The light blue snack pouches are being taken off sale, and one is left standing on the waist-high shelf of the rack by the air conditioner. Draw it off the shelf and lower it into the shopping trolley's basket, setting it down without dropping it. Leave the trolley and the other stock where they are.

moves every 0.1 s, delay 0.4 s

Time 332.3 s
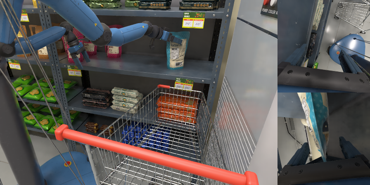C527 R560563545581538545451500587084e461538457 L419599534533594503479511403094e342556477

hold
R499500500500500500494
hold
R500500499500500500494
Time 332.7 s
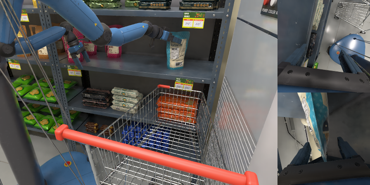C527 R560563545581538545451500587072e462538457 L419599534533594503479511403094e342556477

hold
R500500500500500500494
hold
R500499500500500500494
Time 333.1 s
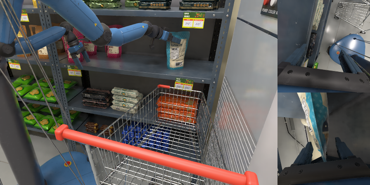C527 R560563545581538545451500587060e461538457 L419599534533594503479511403094e342556477

hold
R500500500500500500494
hold
R500499500500500500494
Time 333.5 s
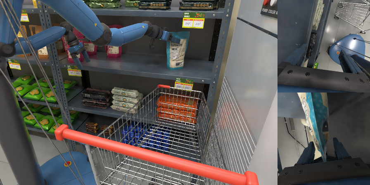C527 R560563545581538545451500587048e461538457 L419599534533594503479511403094e342556477

hold
R500500500500500500494
hold
R500499500500500500494
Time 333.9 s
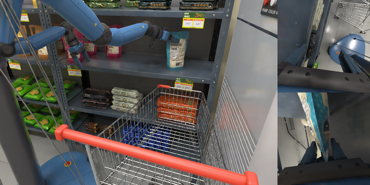C527 R560563545581538545451500587036e461538457 L419599534533594503479511403094e342556477

hold
R500500500500500500494
hold
R499499500500500500494
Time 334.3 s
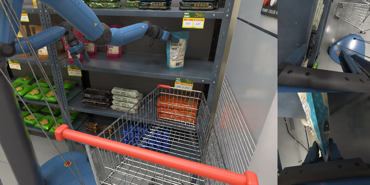C527 R560563545581538545451500587025e462538457 L419599534533594503479511403094e342556477

hold
R500500500500500500494
hold
R500499499500500500496
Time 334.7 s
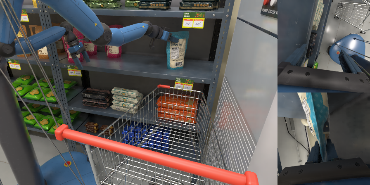C527 R560563545581538545451500587016e461538457 L419599534533594503479511403094e342556477

hold
R500499500500500500497
hold
hold
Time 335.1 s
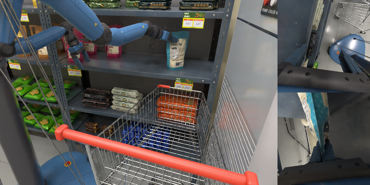C527 R560563545581538545451500587008e461538457 L419599534533594503479511403094e342556477

hold
R498495499501500498500
R497489499502500496500
R496485499503500494500
R496483498504500494500
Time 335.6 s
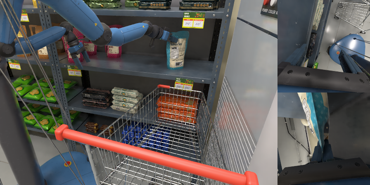C527 R560563545581538545451500587006e462538457 L419599534533594503479511403094e342556477

R495485498504500494500
R496485498503500494500
R497490498502500496500
hold
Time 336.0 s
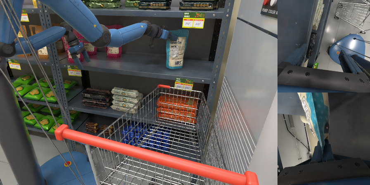C527 R559559545583532546451500587006e459541455 L419599534533594503479511403094e342556477

hold
hold
hold
R499497499
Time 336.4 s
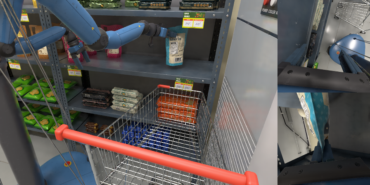C527 R558555544585525547451500587006e458542454 L419599534533594503479511403094e342556477

hold
R499497499
hold
hold
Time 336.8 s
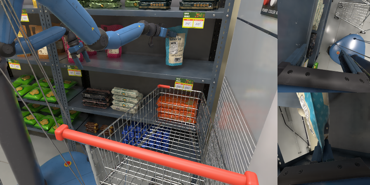C527 R558555544585525547451500587006e458542454 L419599534533594503479511403094e342556477

hold
hold
R499499498
R496498489
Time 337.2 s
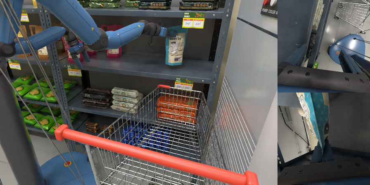C527 R558554544585525547452500587006e458542454 L419599534533594503479511403094e342556477

R492498478500499499500
R489498465 L499499499
R487497456501498499500
R485497452
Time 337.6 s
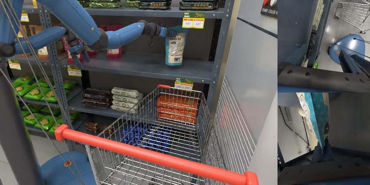C527 R557554543585525547451500587006e457544453 L419599534533594503479511403094e342556477

R484497450500498499500
R484498449500498499500
R485498450501498499500
R487499450500498500500
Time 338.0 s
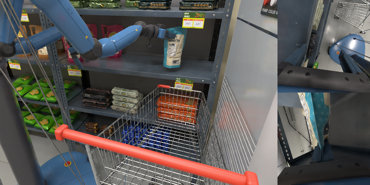C527 R552554527584524549449500586006e449554438 L419599534533594503479511403094e342556477

R489500449500498500500
R492503448500497499500
R496507448500496500500
R501510449500495500500
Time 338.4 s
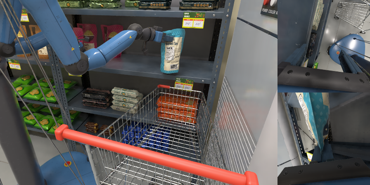C527 R545554505582524552447500585006e438561422 L419599534533594503479511403094e342556477

R504512450500494500500
R506515451500494501500
R507517453499495501500
R506525457499495500500
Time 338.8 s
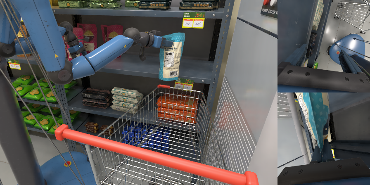C527 R542556482579526556442500581006e428564412 L419599533533594503479511403094e342556477

R505532463500495500500
R504540472500496501500
R503545480499497501500
R501549489499498500500
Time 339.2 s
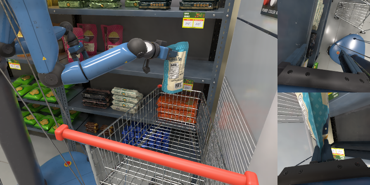C527 R545564460573527563435500576006e425564409 L419599534533594503479511403094e342556477

R500551496499499500500
R499552499499499501500
R499552500499499501500
R500552500499499501500
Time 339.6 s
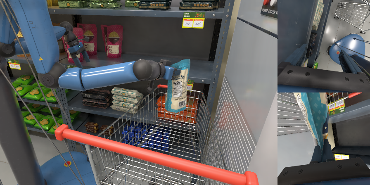C527 R547583449569528567430500572006e427564408 L419598533533594503479511403094e342556477

R499551500
R499545499499500501500
R499538499
R500530500499500500500
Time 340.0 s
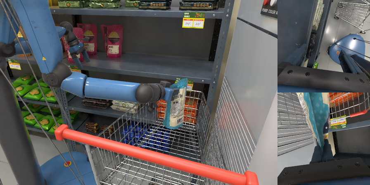C527 R547607449567530568429500570006e433563408 L418599534533594503479511403094e342556477

R499524500
R497520498499499501500
R494517495498499502500
R492512491497500502500
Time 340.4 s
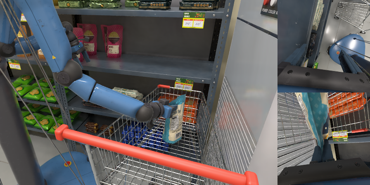C527 R547626448567531568429500570006e444561408 L419599533533594503479511403094e342556477

R491507491497500502500
R493503494
hold
R500501500500500501500
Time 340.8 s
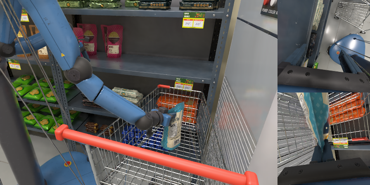C527 R545635447566534567428500570006e449560408 L419599534533594503479511403094e342556477

hold
hold
R499500500499501500504
hold
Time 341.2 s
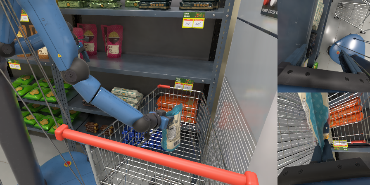C527 R543637445565536567428501570006e447560407 L418598533533594503479511403094e342556477

R499499500500500500500
hold
hold
hold
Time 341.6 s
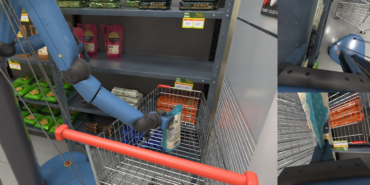C527 R543637445565537566429501570006e446561407 L419599534533594503479511403094e342556477

hold
hold
hold
hold
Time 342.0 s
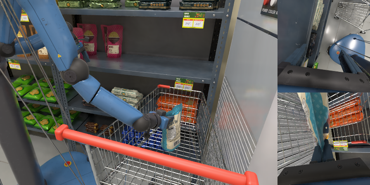C527 R543637445565537566429500570006e446561407 L419599534533594503479511403094e342556477

hold
R500500500500500500540
R500500500500500500540
R500500500500500500540
R500500500500500500540
R500500499500500500540
R500500499500500501540
R500500500500500501540
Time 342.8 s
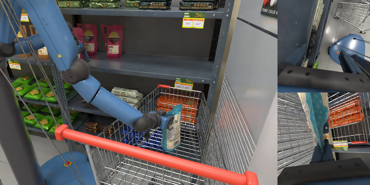C527 R543637445565537566428501570006e447560407 L418599534533594503479511403094e342556477

R500500500500500500540
R500500500500500500540
R500500500500500500532
hold
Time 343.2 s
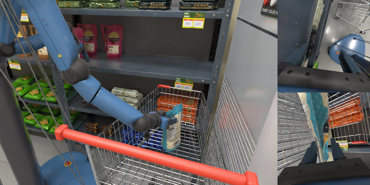C527 R543637445565537566428500570046e447560407 L418599534533594503479511403094e342556477

hold
R499499500
R496493497
R492484492
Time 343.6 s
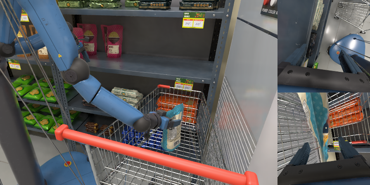C527 R543637445565537566428500570094e447560407 L418599534533594503479511403094e342556477

R488476487499500500500
R484471484499501501500
R483467483498502503500
R483464482496503504500
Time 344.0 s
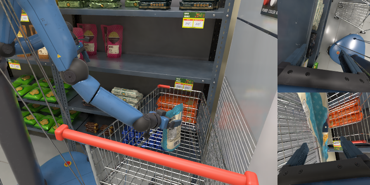C527 R542635444565537566428500570094e441562407 L419599534533594503479511403094e342556477

R482463480494504506500
R482463480493505508500
R483464481493506509500
R484466482493506508500
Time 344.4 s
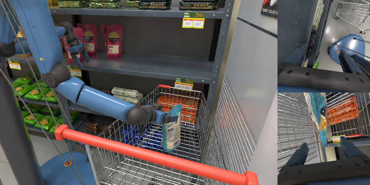C527 R535621436565542564430500571094e423564408 L418598533533594503479511403094e342556477

R487473486495504506500
R492482490497502504500
R496491495498501503500
hold
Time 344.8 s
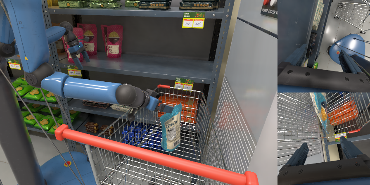C527 R527605428564556553436500577094e410564410 L418599534533594503479511403094e342556477

hold
hold
hold
hold
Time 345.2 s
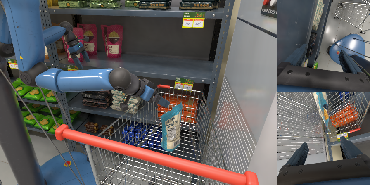C527 R524598424562562548439500579094e409563410 L418598534533594503479511403094e342556477

hold
R500501500
hold
hold
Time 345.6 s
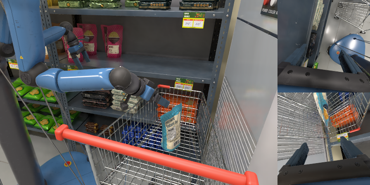C527 R524599424562562548439500579094e409563410 L418598534533594503479511403094e342556477

hold
hold
hold
hold
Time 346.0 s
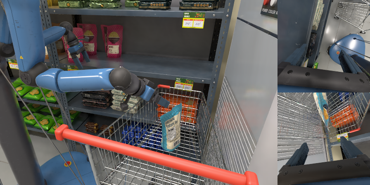C527 R524599424562562548439500579094e409563410 L418599534533594503479511403094e342556477

hold
hold
hold
hold
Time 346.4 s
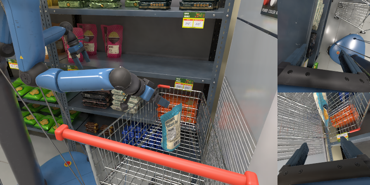C527 R524599424562562548439500579094e409563410 L418599534533594503479511403094e342556477

hold
hold
hold
hold
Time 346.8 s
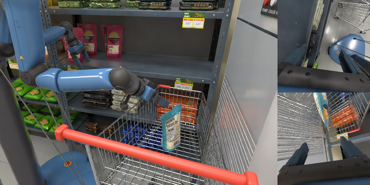C527 R524599424562562548439500579094e409563410 L418599534533594503479511403094e342556477

done
